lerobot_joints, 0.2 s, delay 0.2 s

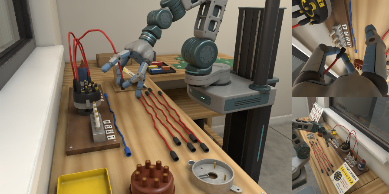R joints -29 27 -24 145 -13 18 -107, 552 169 1025, 62 24 -75, -44 89 -8, 10, tips 0 -13 156, 98 0 155, 0 15 157, -98 0 156. Torso joints 573. Base. Camera 755 963 1283, -32 -88 -36, -94 34 -2
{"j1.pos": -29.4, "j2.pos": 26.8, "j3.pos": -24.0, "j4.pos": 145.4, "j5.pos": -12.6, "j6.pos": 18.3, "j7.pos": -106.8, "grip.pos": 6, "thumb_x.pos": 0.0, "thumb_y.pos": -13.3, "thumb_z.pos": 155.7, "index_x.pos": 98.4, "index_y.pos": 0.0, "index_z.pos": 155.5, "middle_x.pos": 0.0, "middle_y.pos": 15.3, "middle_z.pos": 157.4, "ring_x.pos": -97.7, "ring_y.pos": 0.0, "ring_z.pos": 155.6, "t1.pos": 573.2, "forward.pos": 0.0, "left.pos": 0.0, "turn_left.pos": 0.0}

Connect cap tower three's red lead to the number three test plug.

{"j1.pos": -29.1, "j2.pos": 23.4, "j3.pos": -7.7, "j4.pos": 135.4, "j5.pos": -9.6, "j6.pos": 10.8, "j7.pos": -106.5, "grip.pos": 0, "thumb_x.pos": 0.0, "thumb_y.pos": -3.2, "thumb_z.pos": 150.1, "index_x.pos": 98.0, "index_y.pos": 0.0, "index_z.pos": 155.6, "middle_x.pos": 0.0, "middle_y.pos": -6.1, "middle_z.pos": 144.8, "ring_x.pos": -97.5, "ring_y.pos": 0.0, "ring_z.pos": 155.7, "t1.pos": 573.2, "forward.pos": 0.0, "left.pos": 0.0, "turn_left.pos": 0.0}
